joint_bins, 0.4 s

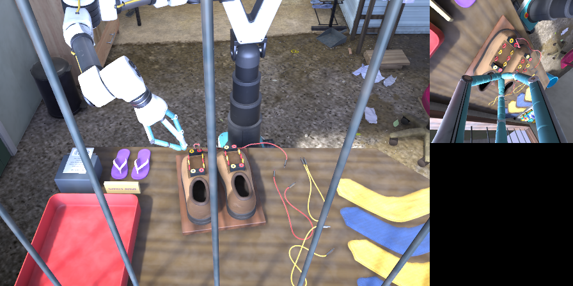R joints 102 69 -108 86 -62 77 95, 526 -312 1028, -1 41 -91, -12 91 41, 1, tips 0 -7 199, 6 4 200, -6 4 200. Torso joints 399. Base. Camera 1298 -305 1835, -69 8 -72, 14 99 -2

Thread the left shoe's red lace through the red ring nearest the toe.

135 109 128 160 110 119 80 1 128 128 128 128 128 128 128 128 128 127 128 128 128
